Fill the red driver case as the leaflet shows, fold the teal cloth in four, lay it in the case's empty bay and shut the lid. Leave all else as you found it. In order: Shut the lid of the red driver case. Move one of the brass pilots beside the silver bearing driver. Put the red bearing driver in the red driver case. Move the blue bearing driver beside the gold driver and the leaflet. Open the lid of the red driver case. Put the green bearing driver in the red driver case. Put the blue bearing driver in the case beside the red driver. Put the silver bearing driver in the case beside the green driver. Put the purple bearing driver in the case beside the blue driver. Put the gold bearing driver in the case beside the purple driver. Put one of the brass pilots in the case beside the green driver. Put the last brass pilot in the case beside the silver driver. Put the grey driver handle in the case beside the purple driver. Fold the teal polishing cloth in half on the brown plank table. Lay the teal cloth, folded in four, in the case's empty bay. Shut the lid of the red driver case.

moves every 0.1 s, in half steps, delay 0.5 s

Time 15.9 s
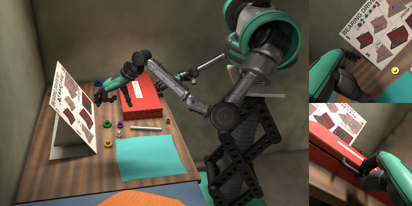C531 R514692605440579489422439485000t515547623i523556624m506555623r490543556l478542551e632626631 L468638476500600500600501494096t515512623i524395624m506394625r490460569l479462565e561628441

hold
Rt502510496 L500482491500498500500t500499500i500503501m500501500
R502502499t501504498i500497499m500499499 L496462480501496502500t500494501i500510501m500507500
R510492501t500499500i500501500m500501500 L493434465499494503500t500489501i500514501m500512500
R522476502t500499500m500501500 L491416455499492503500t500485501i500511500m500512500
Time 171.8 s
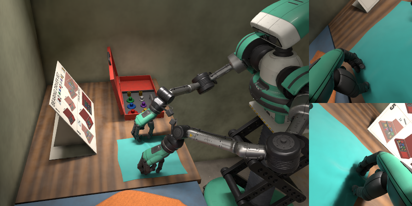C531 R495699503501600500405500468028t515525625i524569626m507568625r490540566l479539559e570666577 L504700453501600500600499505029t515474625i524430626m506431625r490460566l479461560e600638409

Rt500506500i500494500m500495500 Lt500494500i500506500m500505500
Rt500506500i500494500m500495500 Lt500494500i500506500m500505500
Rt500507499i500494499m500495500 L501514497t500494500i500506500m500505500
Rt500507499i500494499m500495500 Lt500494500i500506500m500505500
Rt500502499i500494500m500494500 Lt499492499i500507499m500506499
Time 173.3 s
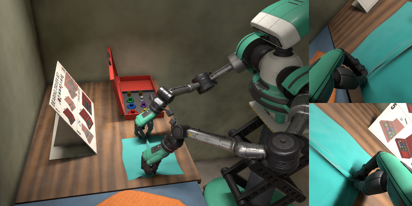C531 R495699503502600500405502467000t515537625i523549625m506551624r490540563l479539557e570666577 L504700453501600500600498505000t515461626i523448626m507448625r490460564l479461558e600638409

Rr500501497 Ll500500498
Rl500501498 L500512496r500499497l500499498
Rr500501498 Li496511496l500499498
Rr500501499l500501499 L500510496
R497494504r500501499l500501499 L499496494r500499499l500499499
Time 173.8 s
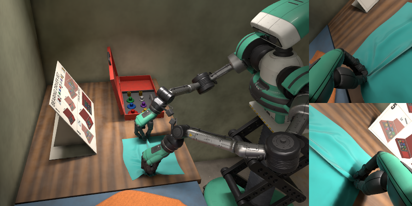C531 R495699503502600500405502467000t515537625i523548625m506551624r490540559l479539554e570666577 L505700453502600501600498505000t515459625i525448626m507448625r490460560l479461554e600638409

R495474503501502502500r500501499 L498476492498498501500
R488448502t503523491r499501499l500501499 L491448491r499498499
R485426501r499501499 L486426492499500503500
R478412501501500502500 L480412493
R470404498r500501500 L475404491e484460504
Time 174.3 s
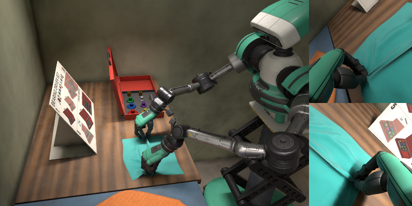C531 R495699503502600500405502468000t515537625i523548625m506551624r490542557l478541551e570666577 L505699453502600501600498505000t515459625i523448626m507448625r490459557l478459551e600638409

R464402497 L465400490
R461406496 L462402489
R467422498 L467420490
R474440498 L475440491
R486466499 L486466492
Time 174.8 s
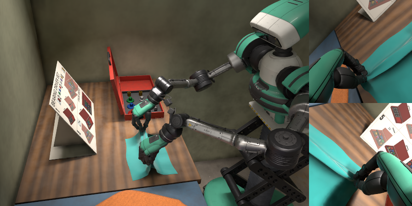C531 R490682503500600500405500468000t515537625i523548625m505551624r490543556l478542550e565659574 L501682452501600500600499505000t515459625i523448626m507448625r490457556l478459551e599632409

R494484501
hold
L500498496
hold
hold
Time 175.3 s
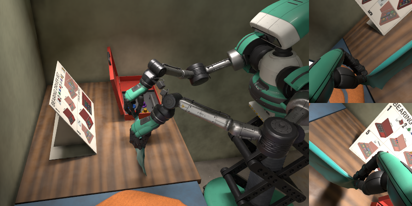C531 R484665501501600500405501468000t515537625i523548625m505551624r490543556l478542550e559649568 L493665451501600500600499505000t515459625i523448626m507448625r490457556l478459551e593625412

hold
R509512504 L510514497
R520528507 L522530499498500501500
R538548511498500505500 L539550501498500505500
R552560515497500511500e532560555 L550560505498498513500
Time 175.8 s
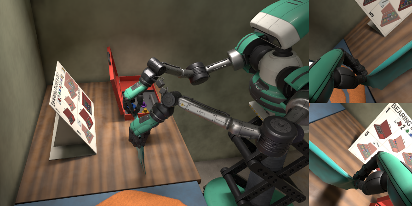C531 R483665501501600500405501468000t515537625i523548625m505551624r490543556l478542550e559648568 L493665450501600500600499505000t515459625i523448626m507448625r490457556l478459551e593625412

R561568517495500516500 L562566505498498517500
R564566518494500519500 L565564506499500519500
R566562517494500519500 L566562505498500522500
R565558515494500519500t502523491 L565560506498500522500
R565552515494500522500 L565554506497500524500e558516473
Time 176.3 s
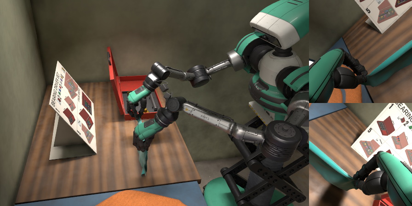C531 R490673503497600499405497468000t515537625i523548625m506551624r490543556l478542550e563657574 L500673452497600500600503505000t515459625i523448626m507448625r490457556l478459551e599629408

R566548517493500524500 L565548506497500524500
R566544517491500525500 L567544507498500526500
R566540517493500524500 L566542508498500526500
R556534515494500522500m500492496 L557536505499500523500
R542526511495500516500i498494497 L542526502498500517500
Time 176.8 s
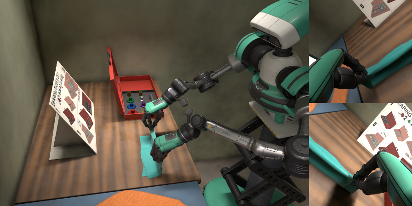C531 R505688506480598493407479469000t515538625i523549625m506551624r490543556l478542550e576671589 L515688454479598499598521505000t515459625i523448626m507448625r490457556l478459551e614635400

R522516506t502515495i499500500m500498498r500499502l500499501 L524516498499500510500t501485494i499505497m499503497r500501502l500500501
R507506505500500504500t500500498i500510500m500509500r500499504l501499503 Lt500502498i500494499m499493499r500501504l500501503
Rt500489500i501516501m500515501r500497507l501498507 Lt500513499i500486499m499486500r501503507l501502507
Rt499486501i500516500m500515501r500498507l501499505 L498498496498498501500t500516500i500486500m500486501r500502507
Rt500489501i500511500m500509501r500499505 Lm500491501
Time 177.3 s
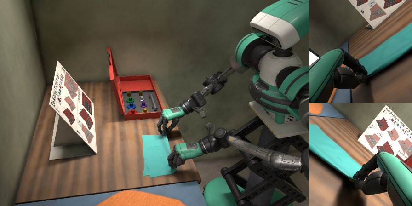C531 R519697508462591487413459471000t515538625i523549625m506551625r490543556l478542550e591679600 L528697457460592498591540504000t515459625i523448626m507448625r490457556l478459551e626640397

Rt500496500i500503499m500503500l500500502 L500498500t500505500i500497500m500497500r500500502l500500502
R502500499t500498500r500500502 Lr500500502
Rm500499500r500500501l500500502
Rt500498500
hold
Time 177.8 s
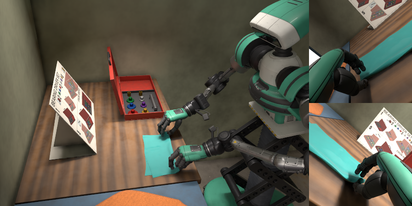C531 R519697509460591487414458471025t515528625i524568626m506568625r490540564l479540557e593679601 L529697457458591497591542505026t515473625i524433625m506433625r490460564l479461558e626640397

Rl501499501
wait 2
R508482502e494492506 L507486501
R515464503 L514470501
R517446498500498500500 L522448499
R515446490504492498500t500501500 L526438493501502497500
R505460484507480496500 L523432479501506493500
R499480485508470493500t500498500i500503500m500503500 L519432467499510485500t500503500i500497500m500497500
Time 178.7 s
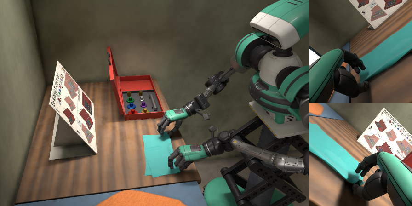C531 R520697509460591487414458471026t515526624i524567625m506567625r490540566l479539560e592679602 L529697457458591497591542505027t515474624i524433625m506432625r490460566l478461559e627640396

R492494486510464493500t500491500i500509500m500509500 L515426453498516480500t500509500i500491500m500491500
R490496482510462493500t500487500i500513500m500513500 L512422443498518476500t500513500i500487500m500487500
R488496477512460493500 L511418437500520475500
R486498474511460492500 L511424441501518477500
R485500472510462493500m500502500 L509438454502514483500
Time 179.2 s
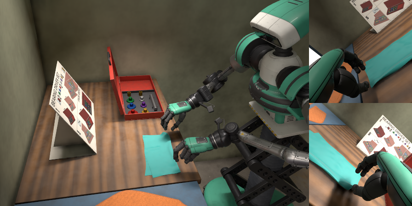C531 R523687507463592486417460462026t515526624i524567625m506567625r490540566l479539560e588675602 L535684454461592498592539502027t515474624i524432625m506432625r490460566l478461559e635631393

R485500472510462493500 L506458469502510487500
R485500472510462493500 L503478485501506493500
R485498472510462493500
R487500471510462493500
R486498469511460494500
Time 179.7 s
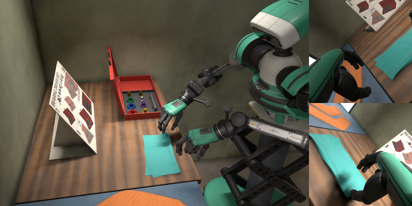C531 R521686502472595485430469436052t515513624i524580625m506580626r490540566l479539560e581669603 L538667442477597501597523489053t515487624i524419625m506419625r490460566l478461559e645622392

R484500470512460493500
R485498472512462493500
R487498471510462493500
R487500471510462493500
R487500471510462493500
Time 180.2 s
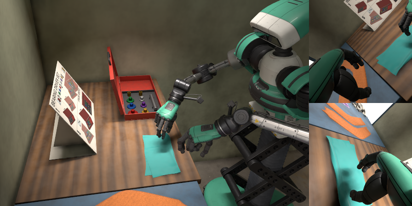C531 R517686495483598487453480414053t515513624i524581625m506581626r490540566l479539560e571662598 L539661438483598503597518485054t515488624i524419625m506419625r490460566l478461559e647620392

R484500470512462493500
R486500469511462494500
R487500471511464494500
R490500478509472495500
R493498483505480497500
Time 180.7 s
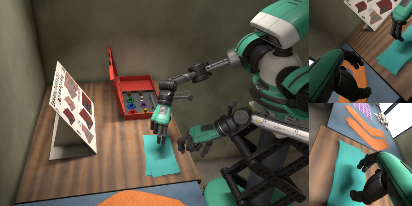C531 R514687488493599493484492402053t515513624i524581625m506581626r490540566l479539560e563655586 L539662438483598503597518485054t515488624i524419625m506419625r490460566l478461559e646620392

R496498493502490499500
hold
hold
hold
hold
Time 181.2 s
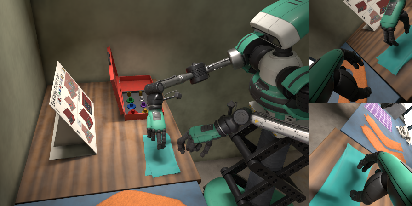C531 R511687481499600501514501401053t515513624i524581625m506581626r490540566l479539560e559647567 L539662437483598503597518485054t515488624i524419625m506419625r490460566l478461559e646620392

R503514501500502500500
R504530503500506500500
R506546506502508499500
R504548507500510500500
R503546505500508500500
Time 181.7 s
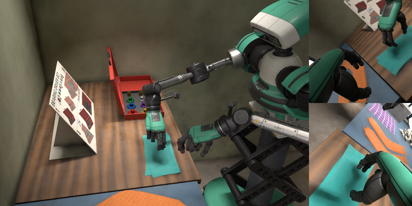C531 R511687480500600502519502402053t515513624i524581625m506581626r490540566l479539560e559646564 L539662438483598503597518485054t515488624i524419625m506419625r490460566l478461559e646620392

R503540505500508500500e506514511
R504524503
hold
hold
Ri500501500
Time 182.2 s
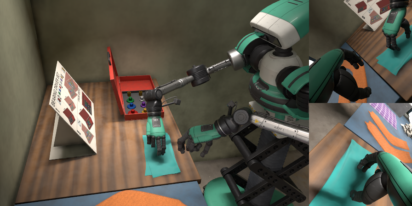C531 R511697481500600502512502401053t515513624i524581625m506581626r490540566l479539560e561651566 L539662438483598503597518485054t515488624i524419625m506419625r490460566l478461559e646620392

hold
R501506502
R501508502
R501510502t500505500i500495500m500495500
hold
R499510503t500505500i500495500
Rt500504500i500495500m500496500
R498512505t500504500m500496500
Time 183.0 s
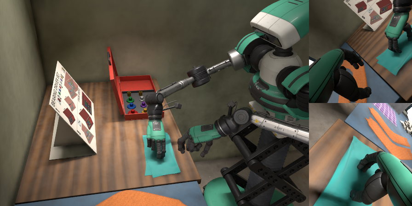C531 R512699481500600502510502401053t515513624i524581625m506581625r490540566l479539560e561652567 L539662438483598503597518485054t515488624i524419625m506419625r490460566l478461559e646620392

Rt500504500i500495500m500496500
R500512504t500504500i500495500m500496501
Rt500504500m500496501
Rt500505500i500495500m500496500
Rt500505500i500495500m500495500
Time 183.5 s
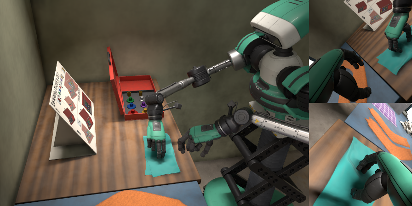C531 R512699481500600501510501401043t515518624i524575625m506575625r490540566l479539560e561652567 L540662438483598503597518485054t515488624i524419625m506419625r490460566l478461559e647620392

Rt500505500i500495500
Rt500505500i500495500m500496500
Rt500506499i500495500m500496500
Rt500506499i500495500m500496500
Rt500506500i500495500m500496501
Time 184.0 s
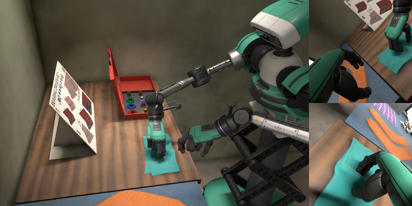C531 R512699481500600501510501401033t515522625i524570625m506569625r490540566l479539560e561652567 L540662438483598503597518485054t515488624i524419625m506419625r490460566l478461559e646620392

Ri500495500m500496500
Rt500504500i500495500m500496500
Rt500506500i500495500m500495500
Rt500506500i500494500
Rt501507500i500495500m500496500
